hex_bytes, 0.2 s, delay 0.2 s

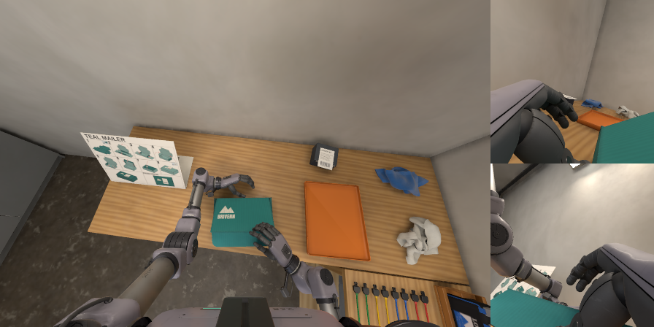R 38 689 -40, -78 51 37, -17 -74 65, 56, tips 15 11 124, 24 81 125, 5 82 125, -14 82 122, -35 82 109. L 12 807 167, 77 44 -46, -64 44 -63, 52, tips 15 -14 125, 24 -82 125, 5 -82 126, -14 -82 121, -35 -82 110. Base. Head 0 69. Camera 1686, 0 93 36, 100 0 0

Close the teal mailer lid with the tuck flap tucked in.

78E7B887388880D8666D38008008008008008008008008008008008008008008007FB80A7FA8008008006617FD80C7FF800800800800800800800800800800800800800800800800800
